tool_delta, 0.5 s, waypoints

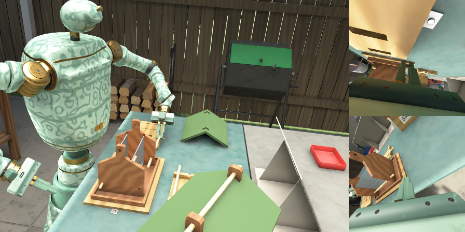R -353 649 747, 84 54 8, -27 54 -80, 0. L -26 703 1230, -10 68 -73, 99 -1 -14, 8. Base. Camera 1608, 3 43 90, 100 -6 0

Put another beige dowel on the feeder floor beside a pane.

R500500500 L423501583500502500492
